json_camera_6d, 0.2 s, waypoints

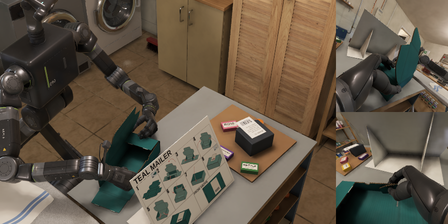R -116 249 1795, 41 12 90, 84 34 -43, 1, tips 13 38 122, 23 53 123, 6 55 124, -10 43 56, -22 42 51. L -133 93 1935, -60 68 -42, -66 -13 74, 58, tips 16 -5 124, 23 -78 125, 7 -79 125, -10 -41 63, -22 -40 57. Base. Camera 2279, -1 -75 -66
{"right": {"position": [-0.116, 0.249, 1.795], "rotation": [0.363, -0.931, -0.037, 0.837, 0.344, -0.425], "gripper": 0.001, "thumb": [0.013, 0.038, 0.122], "index": [0.023, 0.053, 0.123], "middle": [0.006, 0.055, 0.124], "ring": [-0.010, 0.043, 0.056], "little": [-0.022, 0.042, 0.051]}, "left": {"position": [-0.133, 0.093, 1.935], "rotation": [-0.446, -0.722, -0.528, -0.664, -0.128, 0.737], "gripper": 0.058, "thumb": [0.016, -0.005, 0.124], "index": [0.023, -0.078, 0.125], "middle": [0.007, -0.079, 0.125], "ring": [-0.010, -0.041, 0.063], "little": [-0.022, -0.040, 0.057]}, "base": [0.000, 0.000, 0.000]}

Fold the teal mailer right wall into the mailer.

{"right": {"position": [-0.117, 0.253, 1.802], "rotation": [0.369, -0.929, -0.037, 0.839, 0.350, -0.417], "gripper": 0.000, "thumb": [0.015, 0.055, 0.115], "index": [0.021, 0.044, 0.120], "middle": [0.005, 0.041, 0.116], "ring": [-0.010, 0.044, 0.056], "little": [-0.021, 0.041, 0.051]}, "left": {"position": [-0.132, 0.105, 1.939], "rotation": [-0.405, -0.684, -0.606, -0.669, -0.230, 0.707], "gripper": 0.041, "thumb": [0.015, -0.015, 0.124], "index": [0.023, -0.074, 0.125], "middle": [0.007, -0.075, 0.125], "ring": [-0.010, -0.041, 0.062], "little": [-0.021, -0.040, 0.057]}, "base": [0.000, 0.000, 0.000]}
